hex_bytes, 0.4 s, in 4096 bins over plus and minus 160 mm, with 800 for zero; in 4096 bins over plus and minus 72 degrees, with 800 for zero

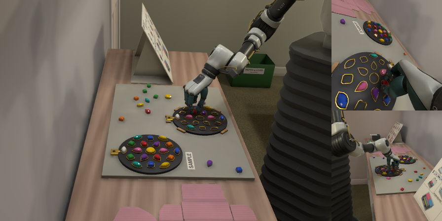R 154 668 1221, 0 100 0, -86 0 -51, 5, tips 15 33 125, 15 61 126, 6 44 68, -10 41 61, -22 40 55. Base. Camera 1510, 3 49 87, 100 -6 0

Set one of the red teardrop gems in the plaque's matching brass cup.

80180283D800800806FFF800800800800800800800800800800800800800800800800800800
